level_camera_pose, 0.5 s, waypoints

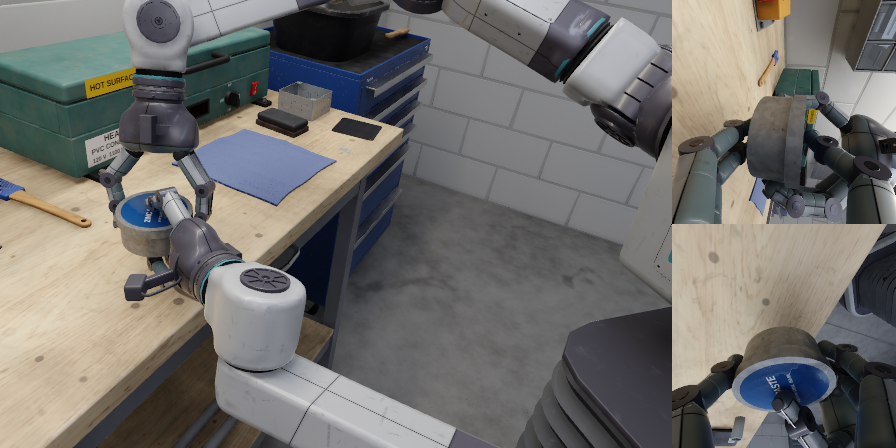R -177 371 554, 4 95 -31, 100 -6 -4, 76, tips 0 -49 145, 12 42 147, -12 47 147. L -174 368 534, -63 16 76, -10 -99 13, 41, tips 0 29 145, 12 -29 146, -12 -29 146. Camera 1366, 7 53 85, 99 -13 0
R456593388504595469600494496076t500500500i500500500m500500500 L457592384437516576490401513041t500500500i500500500m500500500

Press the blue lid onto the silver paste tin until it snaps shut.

R456593389504595469600494496061t500512500i500490499m500491499 L465591372437516576490401513065t500513501i500489500m500488501
